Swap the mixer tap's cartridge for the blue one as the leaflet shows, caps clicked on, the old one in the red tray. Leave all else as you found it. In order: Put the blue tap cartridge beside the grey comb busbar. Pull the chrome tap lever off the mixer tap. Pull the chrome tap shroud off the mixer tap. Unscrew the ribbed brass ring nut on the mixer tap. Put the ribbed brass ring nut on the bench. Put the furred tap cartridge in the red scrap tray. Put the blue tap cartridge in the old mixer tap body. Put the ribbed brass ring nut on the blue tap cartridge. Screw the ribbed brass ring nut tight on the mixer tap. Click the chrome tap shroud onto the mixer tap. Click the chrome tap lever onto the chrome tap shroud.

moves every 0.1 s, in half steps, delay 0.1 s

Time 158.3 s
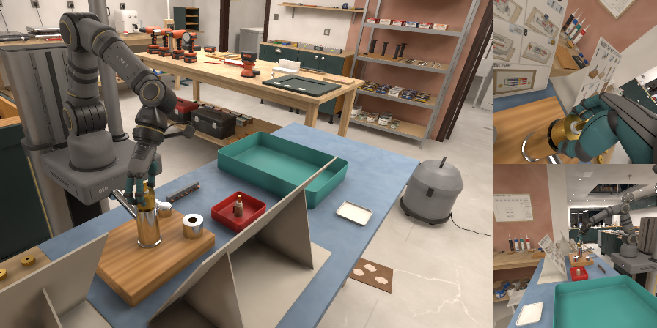C528 R447598391500600500468500405031t511518604i521562605m503562605e394526462

R501498498499568502500t508541480i496477493m501480492
R499498498500564500500
R499498498499560502500
R499498498500554500500
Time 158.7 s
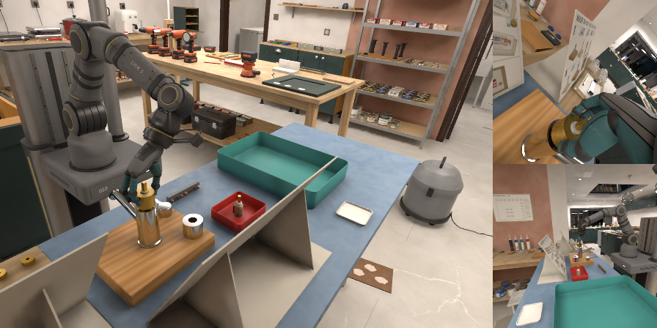C528 R447598391500600500430500429031t512518604i521562605m504562605e404532456

R501498498500550500500
R499498498500544500500
R499498498500542500500
R499498498500536500500
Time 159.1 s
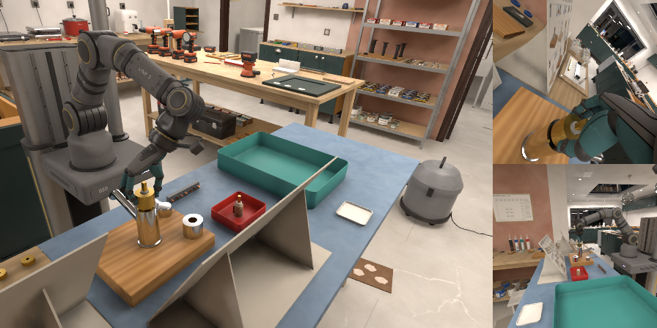C528 R447598391500600500412500452031t513518604i521562605m504562605e409536452

R499498498500532500500
R499498498500526500500
R499498498500518500500
hold
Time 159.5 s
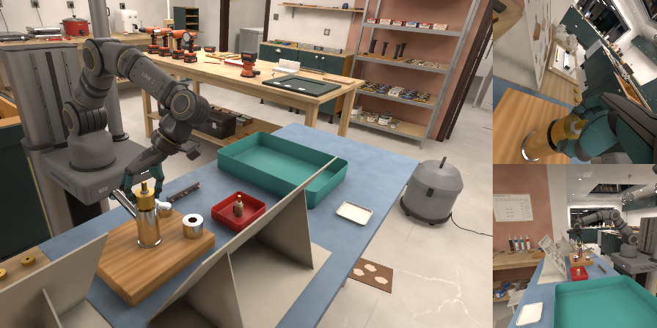C528 R447598391500600500406500467031t513518604i520562605m504562605e411538451

hold
hold
R499498498500518500500
R499498498500534500500
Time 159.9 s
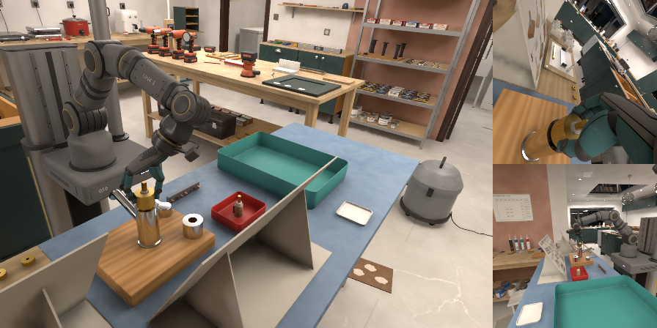C528 R447598391500600500404500471031t513518604i520562605m504562605e412539450

R499498498500544500500
R499498498500542500500
R499498498500534500500
R499498498500526500500
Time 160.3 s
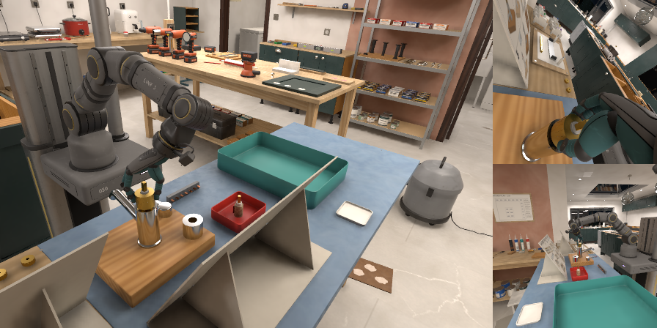C528 R447598391500600500400500493031t513518604i520562605m504562605e415544446

hold
hold
hold
hold
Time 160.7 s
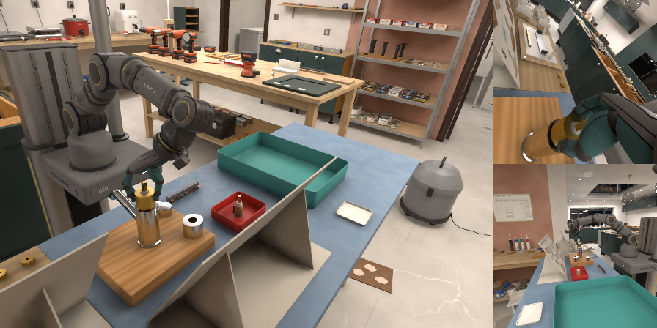C528 R447598391500600500400500502031t512518604i520562605m504562605e415545445

R498498499500496500500t503523493i498488497m501489497
R498498499500488500500t500501500i500499500m500499500e491492502
R498498499500474500500t500499500i500501500m500501500
R500498500500460500500t500499500i500502500m500502500
R500498500500442500500t500499500i500502500m500502500
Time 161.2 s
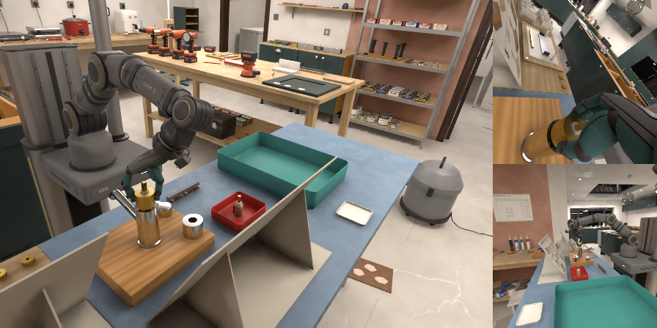C528 R447598391500600500400500496035t513515605i521563606m504563605e414544446

R500498500500424500500t500499500i500503500m500502500
R500498500500396500500t500492499i500508500m500508500
R500498500500372500500t500493499i500505500m501507500
R499498502500358500500t500496500i499502500m501504500
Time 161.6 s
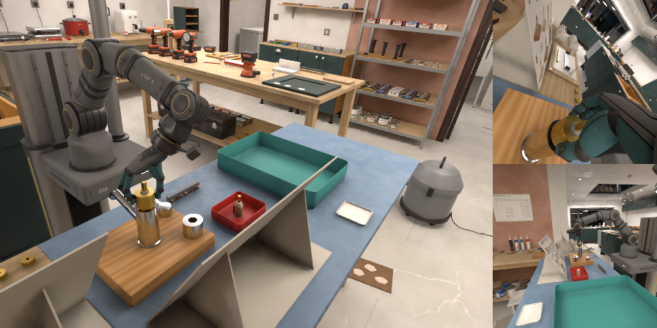C528 R447598390500600500414500449045t513511604i521569606m504568605e406534454

R499498502500352500500m501499500
R498500501500350500500t500502500m501498500
R499500502500352500500i500499500
R498500499501368498500t500501500
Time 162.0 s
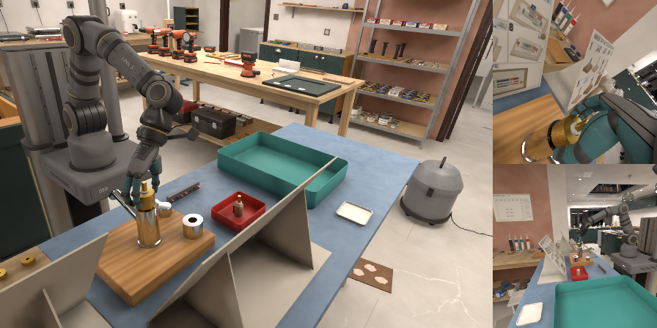C528 R447598391500600501471501404048t513509604i520569606m505570605e394526462

R499498498501388498500
R499498496499404498500
R499498496499410498500
R499498496499412498500
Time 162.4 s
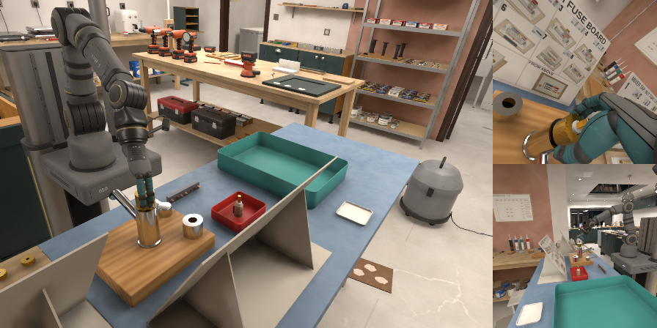C528 R447599391499600501546501411046t513510604i520569606m505569605e384523468

R499496496501412498500
R501496496501414498500
R503496497501418498500
R503498497499432498500
